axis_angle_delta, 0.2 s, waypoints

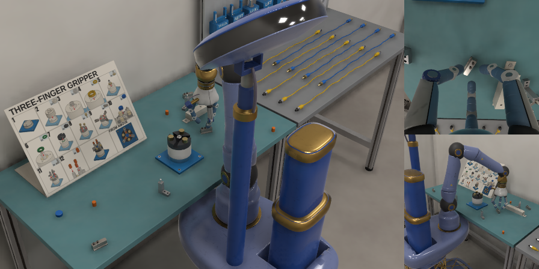R 368 -181 49, 0 0 -100, 88 -47 0, 34, tips 0 -25 147, 21 13 146, -21 12 146. Base. Camera -679 967 1170, 54 -58 -61, -73 -68 1

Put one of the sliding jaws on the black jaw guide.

position: 0.0 0.0 -1.2; rotation: -0.73 -0.68 0.00 0.5; gripper: 3.4; thumb: 0.0 0.0 0.0; index: 0.1 0.0 0.0; middle: 0.0 0.0 0.0
base: 0.0 0.0 0.0
